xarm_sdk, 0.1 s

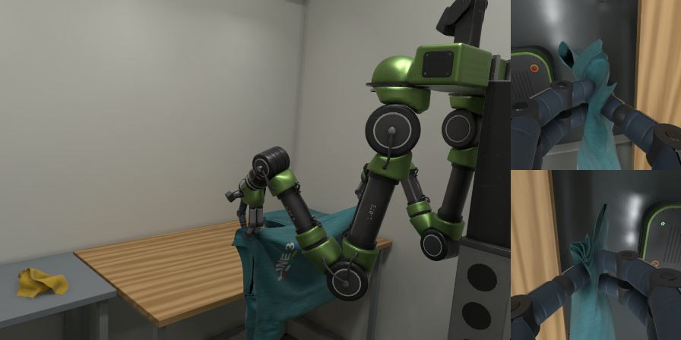R 438 -264 1082, 14 1 -99, -99 -10 -14, 2, tips 0 -13 145, 12 6 146, -12 7 146. L 438 340 1082, 13 -2 -99, 98 -17 14, 0, tips 0 9 145, 12 -8 146, -12 -9 146. Base. Camera -433 1124 1449, 72 -67 -16, -67 -74 5
right.set_servo_cartesian([437.7, -264.4, 1082.1, -172.0, -0.1, -84.1])
right.set_gripper_position(14)
right.move_thumb(0.0, -12.7, 145.2)
right.move_index(11.5, 6.3, 146.2)
right.move_middle(-11.5, 6.8, 146.3)
left.set_servo_cartesian([438.0, 339.5, 1082.2, 172.1, 0.0, 80.2])
left.set_gripper_position(0)
left.move_thumb(0.0, 8.6, 145.2)
left.move_index(11.5, -8.4, 146.3)
left.move_middle(-11.5, -8.6, 146.2)
base.move(0.0, 0.0, 0.0)

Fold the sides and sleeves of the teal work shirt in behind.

right.set_servo_cartesian([437.5, -264.6, 1082.4, -172.0, -0.1, -84.1])
right.set_gripper_position(0)
right.move_thumb(0.0, 19.0, 126.3)
right.move_index(11.5, -18.0, 133.0)
right.move_middle(-11.5, -18.0, 132.5)
left.set_servo_cartesian([437.9, 339.6, 1082.5, 172.1, 0.1, 80.2])
left.set_gripper_position(3)
left.move_thumb(0.0, -22.3, 125.2)
left.move_index(11.5, 16.0, 132.6)
left.move_middle(-11.5, 16.0, 132.9)
